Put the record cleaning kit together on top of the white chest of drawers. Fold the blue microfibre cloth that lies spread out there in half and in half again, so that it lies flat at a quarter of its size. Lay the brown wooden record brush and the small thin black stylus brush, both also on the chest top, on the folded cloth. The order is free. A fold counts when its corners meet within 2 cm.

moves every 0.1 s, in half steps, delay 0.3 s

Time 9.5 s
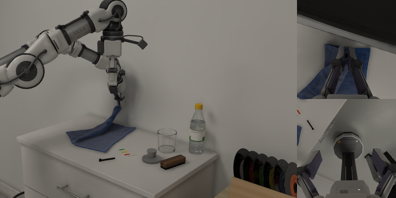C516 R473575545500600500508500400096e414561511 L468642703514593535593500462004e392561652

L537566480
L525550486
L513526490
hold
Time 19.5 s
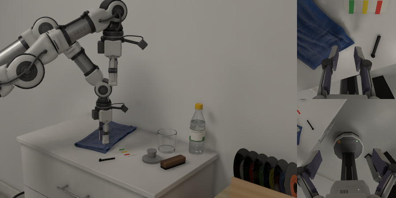C516 R473575545500600500508500400096e414561511 L454656626500600500537500407032e399543621

L472498509500536500500
L472500509500538500500
L473500510501538501500
L475500509501538501500
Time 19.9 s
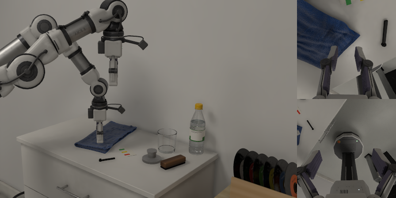C516 R473575545500600500508500400096e414560511 L450656628500600500515500401035e397542624

L473498507500536500500
L473500507500536500500
L475500509501534499500
L479500507500528500500
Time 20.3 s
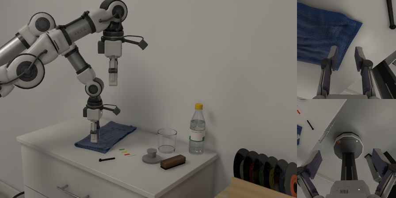C516 R473575545500600500508500400096e414560511 L445656630499600500489500401035e394541628

L484498504500520500500
L490498501501512501500
hold
hold
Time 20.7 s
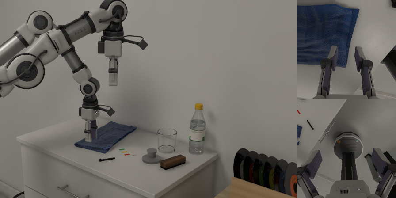C516 R473575545500600500508500400096e414560511 L440657632500600500466500406035e391540632

L500522503
L501544507
L501552507
L500544506500500500489
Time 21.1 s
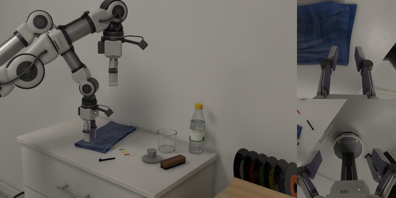C516 R473575545500600500508500400096e414560511 L439657632499600500461500408035e391540633

L500524503
L500508506501500499481
L501504507
L501504510500500500493
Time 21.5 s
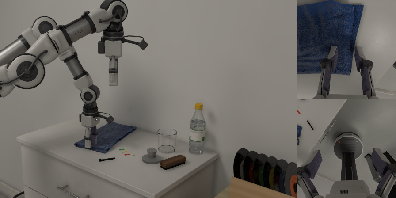C516 R473575545500600500508500400096e414560511 L440666634499600500461500408030e395546634

L501504510500500500494
L501504510
hold
hold
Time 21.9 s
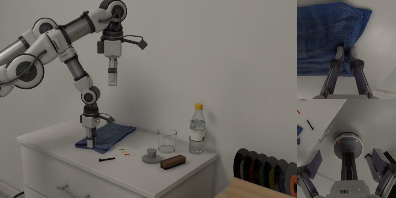C516 R473575545500600500508500400096e414561511 L441666635500600501461501408008e396547635

hold
L499480501
L499456501
L499426501
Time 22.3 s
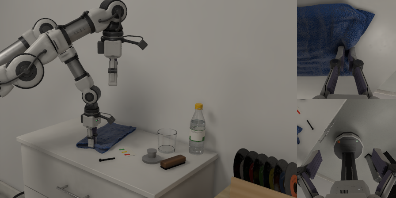C516 R473575545500600500508500400096e413560511 L441666636500600501461500408007e395547636

L497406500
L499394499
L500396500
L501408501
